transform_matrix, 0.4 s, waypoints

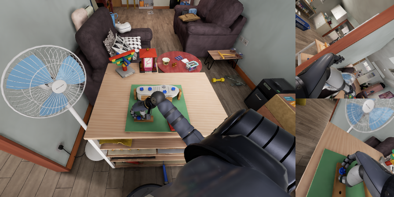R 480 -257 818, 0 0 -100, 83 56 0, 32, tips 15 23 125, 23 70 126, 6 70 125, -10 41 66, -21 39 60. L 459 419 1293, 52 -84 13, -85 -52 3, 96, tips 15 12 123, 21 -106 124, 4 -106 125, -13 -107 122, -28 -104 102. Base. Head -37 49. Camera 112 -47 1467, 53 -40 -75, -60 -80 0
right matrix: -0.560 0.829 0.002 0.480 0.829 0.560 0.001 -0.257 0.000 0.003 -1.000 0.818; gripper: 0.032; thumb: 0.015 0.023 0.125; index: 0.023 0.070 0.126; middle: 0.006 0.070 0.125; ring: -0.010 0.041 0.066; little: -0.021 0.039 0.060
left matrix: -0.045 -0.851 0.523 0.459 0.124 -0.524 -0.842 0.419 0.991 0.027 0.129 1.293; gripper: 0.096; thumb: 0.015 0.012 0.123; index: 0.021 -0.106 0.124; middle: 0.004 -0.106 0.125; ring: -0.013 -0.107 0.122; little: -0.028 -0.104 0.102
base: 0.000 0.000 0.000
head: -0.648 0.850

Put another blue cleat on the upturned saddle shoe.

right matrix: -0.561 0.827 0.004 0.480 0.827 0.561 0.000 -0.257 -0.002 0.003 -1.000 0.815; gripper: 0.020; thumb: 0.015 0.030 0.125; index: 0.023 0.064 0.126; middle: 0.006 0.065 0.125; little: -0.021 0.039 0.059
left matrix: -0.045 -0.851 0.523 0.459 0.125 -0.524 -0.842 0.419 0.991 0.027 0.129 1.292
head: -0.647 0.850
